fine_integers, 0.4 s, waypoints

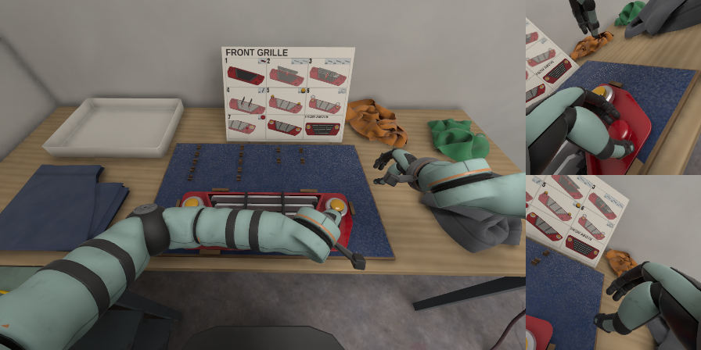R 499 -287 129, 26 20 -94, 93 -30 19, 30, tips 13 18 104, 18 60 105, 3 61 105. L 375 -171 37, -10 -23 -97, -92 40 0, 36, tips 13 -15 105, 18 -63 106, 3 -63 106. Base. Head 0 41. Camera 166 -2 539, 62 0 -78, 0 -100 0
49916,-28684,12896,-24747,-18532,-5244,3027,1274,1779,10412,1763,6036,10522,337,6095,10497,37549,-17118,3728,16007,-24476,2071,3581,1282,-1502,10477,1812,-6341,10566,318,-6343,10552,0,0,0,-10,7217

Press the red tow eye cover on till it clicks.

49914,-28686,12893,-24752,-18537,-5238,3052,1288,1754,10415,1759,6044,10520,340,6103,10493,37448,-17072,5314,16265,-24858,1623,1023,1282,-2687,10478,1812,-5066,10573,319,-5217,10552,28,1,1,-15,7219
